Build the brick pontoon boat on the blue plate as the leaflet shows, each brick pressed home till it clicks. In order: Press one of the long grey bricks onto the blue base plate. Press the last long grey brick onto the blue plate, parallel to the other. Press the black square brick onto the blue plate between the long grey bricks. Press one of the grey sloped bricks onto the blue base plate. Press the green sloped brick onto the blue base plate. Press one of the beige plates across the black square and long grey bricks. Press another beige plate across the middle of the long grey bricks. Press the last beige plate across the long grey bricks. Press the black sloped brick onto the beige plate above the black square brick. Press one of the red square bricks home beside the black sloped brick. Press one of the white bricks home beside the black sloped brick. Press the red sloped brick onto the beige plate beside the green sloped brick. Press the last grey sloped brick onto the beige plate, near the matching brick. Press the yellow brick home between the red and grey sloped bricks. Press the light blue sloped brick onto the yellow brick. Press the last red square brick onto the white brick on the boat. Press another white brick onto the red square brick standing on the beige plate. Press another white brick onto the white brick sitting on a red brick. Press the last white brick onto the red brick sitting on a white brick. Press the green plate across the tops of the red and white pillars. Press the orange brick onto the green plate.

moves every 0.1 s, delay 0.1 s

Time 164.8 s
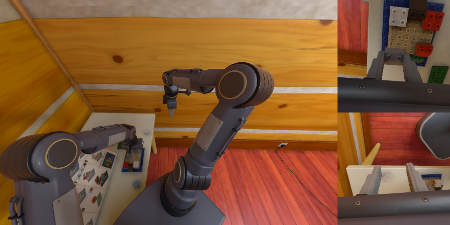C547 R504626365500600500506500400043e543538304 L449677326500600500400500497030e434560275

L500504499
hold
hold
hold
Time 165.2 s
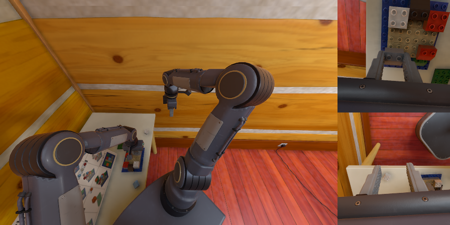C547 R504626365500600500506500400043e543538304 L449680326500600500400500498030e434562276

hold
hold
L499499499
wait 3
L500505498
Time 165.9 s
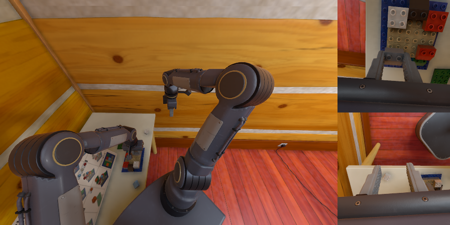C547 R504626365500600500506500400043e543538304 L449680326500600500400500498030e434562276

L499510498
L499511498500501500500
L500509499
L500507499
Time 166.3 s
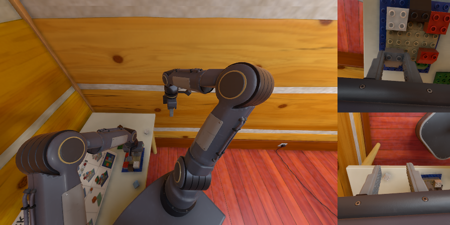C547 R504626365500600500506500400043e543538304 L449683326500600500400500499030e434564278

L500505499
L500504499
L500504499
L500506499
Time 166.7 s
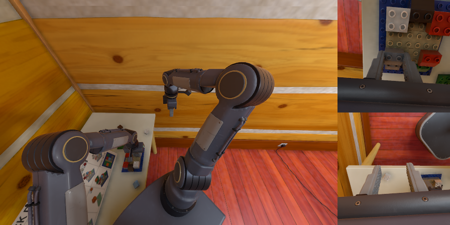C547 R504626366500600500506500400043e543538304 L449686326500600500400500499030e435566279

L500508499
L500510499
L500510499
hold
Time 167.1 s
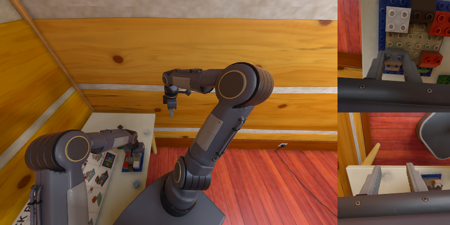C547 R504626366500600500506500400043e543538305 L448687326500600500400500499030e435567280

hold
L500505498
L500501498
hold
L500500498
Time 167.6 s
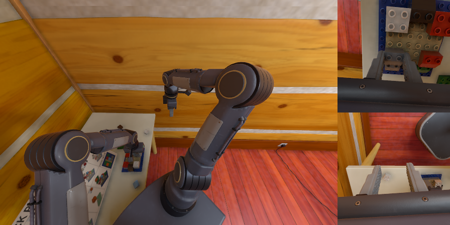C547 R504626366500600500506500400043e543538304 L449687326500600500400500499030e435566279

hold
hold
L500500499500500500513
L500499499
hold
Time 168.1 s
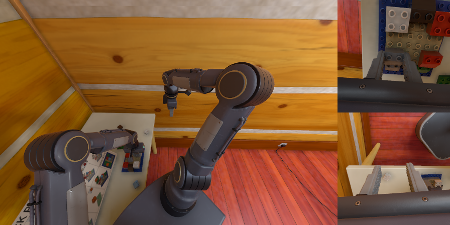C547 R504626366500600500506500400043e543538304 L449687326500600500400500499030e435566279

hold
hold
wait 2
L500488499500500500508
L497476499
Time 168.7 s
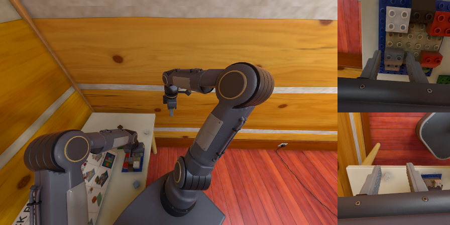C547 R504626365500600500506500400043e543538304 L449687326500600500400500499043e435566279

L487471503501498500500
L474471508501495500500
L460475514502492500500
L449479518502490500500
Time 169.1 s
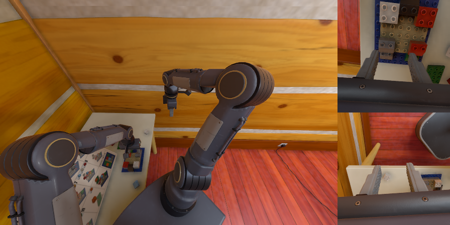C547 R504626365500600500506500400043e543538304 L443675328500600501400500495051e431561274

L445484519502488500500
L444486520503486500500
L445487520503486501500
L444487520503485502500
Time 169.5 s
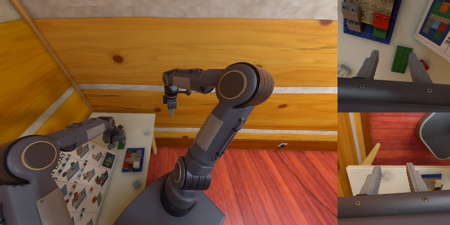C547 R504626366500600500506500400043e543538304 L417667338499600505403501475051e419563272

L444487519503485501500
L444487519503486501500
L444487519503486502500
L444487519503486502500
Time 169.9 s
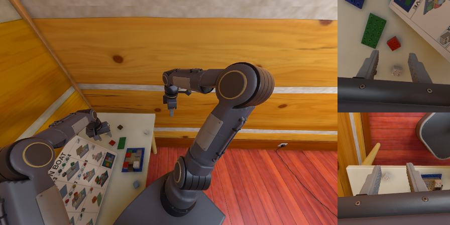C547 R504626365500600500506500400043e543538304 L392662348496600508411500454051e412571274

L443486518503486502500
L443486514503486502500
L445486504503485502500
L447486492503485503500
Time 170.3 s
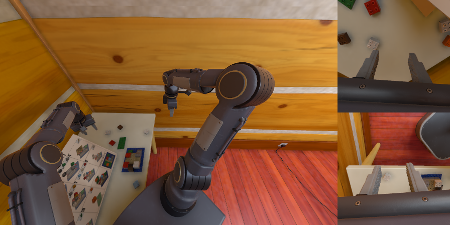C547 R504626365500600500506500400043e543538304 L371657354493599510421500438051e406583278

L452486478502486503500
R500499498 L456487465502486503500
L463488455502485503500
L468489448502485503500
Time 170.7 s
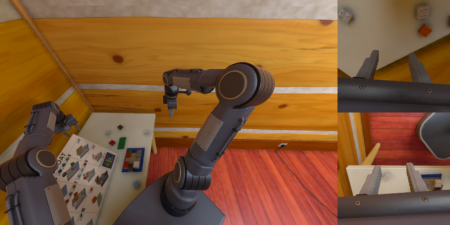C547 R504626365500600500506500400043e543538303 L347651344486598511439500421051e398581271

L469490445502485502500
L471494447501486502500
L473503451501487503500
L477514457501489503500
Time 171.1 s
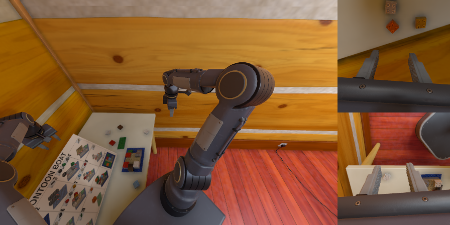C547 R504626365500600500506500400043e543538304 L334648322480598509458500409051e395568258

L483527467500492501500
L488539476500494501500
L494549487
L498554494
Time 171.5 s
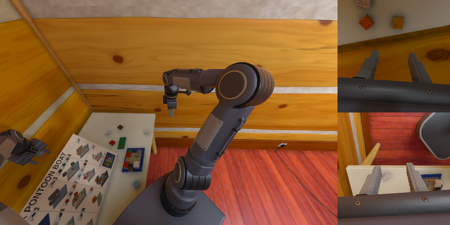C547 R504626365500600500506500400043e543538304 L327662309477597508469500405051e390571256

L500550498
L500543499
L501531500
L501520499
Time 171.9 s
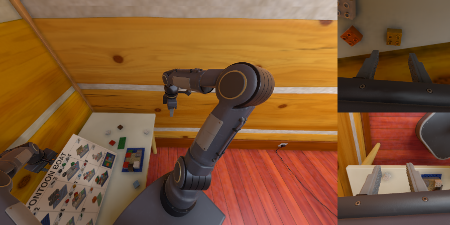C547 R504626365500600500506500400043e543538304 L326681309477597507469500405051e387580260

L500510499
L500503499
hold
hold
